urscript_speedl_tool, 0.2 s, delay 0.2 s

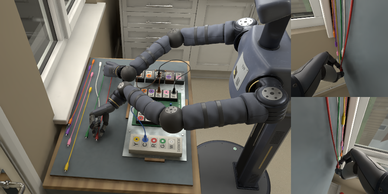R -163 938 1118, 7 54 84, -100 0 8, 0, tips 15 38 124, 16 60 126, 7 45 65, -10 42 57, -22 41 52. L -197 939 703, -6 54 -84, 100 0 -7, 0, tips 15 -37 125, 16 -59 127, 6 -45 65, -10 -43 57, -22 -41 52. Base. Camera 977, 0 71 70, 100 -1 0

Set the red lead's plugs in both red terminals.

speedl(in_tool([-0.077, -0.021, -0.133, 0.00, 0.58, 0.00]), a=5) # right
rq_move(255) # right
set_thumb([0.000, 0.000, 0.000]) # right
set_index([0.000, 0.000, 0.000]) # right
set_middle([0.000, 0.000, 0.000]) # right
set_ring([0.000, 0.000, 0.000]) # right
set_little([0.000, 0.000, 0.000]) # right
speedl(in_tool([-0.107, 0.035, -0.094, -0.01, 0.54, -0.05]), a=5) # left
rq_move(254) # left
set_thumb([0.000, 0.000, 0.000]) # left
set_index([0.000, 0.000, 0.000]) # left
set_middle([0.000, 0.000, 0.000]) # left
set_ring([0.000, 0.000, 0.000]) # left
set_little([0.000, 0.000, 0.000]) # left
set_base([0.000, 0.000, 0.00])
